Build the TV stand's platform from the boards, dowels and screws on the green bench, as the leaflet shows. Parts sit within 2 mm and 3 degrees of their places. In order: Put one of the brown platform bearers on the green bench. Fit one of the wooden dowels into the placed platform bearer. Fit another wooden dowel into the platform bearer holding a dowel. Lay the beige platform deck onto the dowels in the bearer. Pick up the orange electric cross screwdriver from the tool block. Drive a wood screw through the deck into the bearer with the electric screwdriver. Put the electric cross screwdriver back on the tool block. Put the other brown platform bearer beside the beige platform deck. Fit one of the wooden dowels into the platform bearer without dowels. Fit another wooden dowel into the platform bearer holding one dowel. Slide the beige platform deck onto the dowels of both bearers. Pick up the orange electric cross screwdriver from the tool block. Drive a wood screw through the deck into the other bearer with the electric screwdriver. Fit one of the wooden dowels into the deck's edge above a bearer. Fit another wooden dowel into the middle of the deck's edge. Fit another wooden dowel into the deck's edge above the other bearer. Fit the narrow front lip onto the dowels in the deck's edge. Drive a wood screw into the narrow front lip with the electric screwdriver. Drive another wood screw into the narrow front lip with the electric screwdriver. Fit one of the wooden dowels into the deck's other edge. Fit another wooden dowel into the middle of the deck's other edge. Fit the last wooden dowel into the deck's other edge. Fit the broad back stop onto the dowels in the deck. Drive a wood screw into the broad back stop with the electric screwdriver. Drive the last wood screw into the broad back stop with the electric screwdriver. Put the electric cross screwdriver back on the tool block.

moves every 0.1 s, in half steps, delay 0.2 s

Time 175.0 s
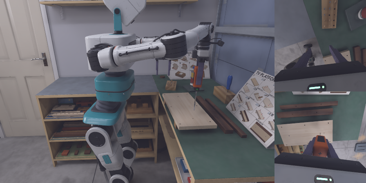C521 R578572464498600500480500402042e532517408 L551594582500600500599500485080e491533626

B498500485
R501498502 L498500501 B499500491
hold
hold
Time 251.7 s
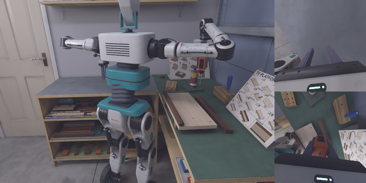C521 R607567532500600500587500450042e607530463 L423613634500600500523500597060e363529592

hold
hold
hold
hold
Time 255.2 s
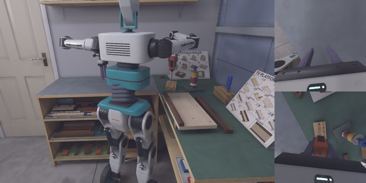C521 R578587626499600499587500451042e594528554 L422613633500600500522500598060e362529591

R501514504
R501510502
R500508500
R500510497
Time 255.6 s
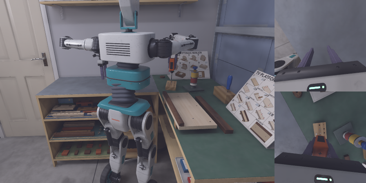C521 R578591628499600498587500451042e593530555 L422613634500600500522500598060e362529591

R500512497
hold
R502514499
hold
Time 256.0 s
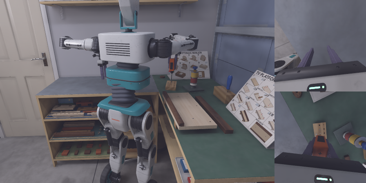C521 R578592627499600499587500451042e594531555 L422613633500600500522500598060e362529591

hold
hold
hold
hold
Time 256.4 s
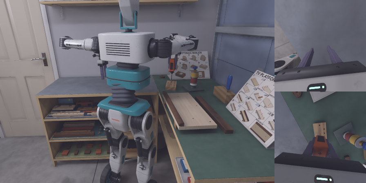C521 R578592627499600499587500451042e594531555 L422613633500600500522500598060e362529591

hold
hold
R500500497
R500488497
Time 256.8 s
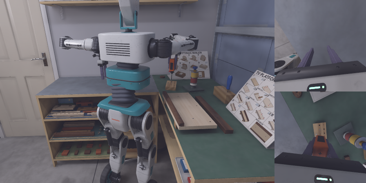C521 R578592627499600499587500451042e594531555 L422613633500600500522500598060e362529591

R500476500
R498466501
R498464501
R500464500
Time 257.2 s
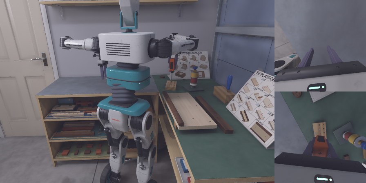C521 R578590627499600498587500451042e594530555 L422613634500600500522500598060e362529591

R500458497
R501450492
R507456465
R514470433
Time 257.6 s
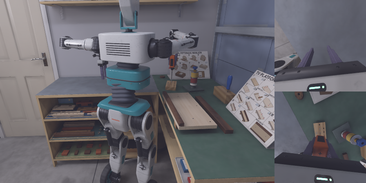C521 R578582627499600499587500451042e593526555 L422613634500600500522500598060e362529591

R518480411
R517484401
R518490398
R516494399e542498414
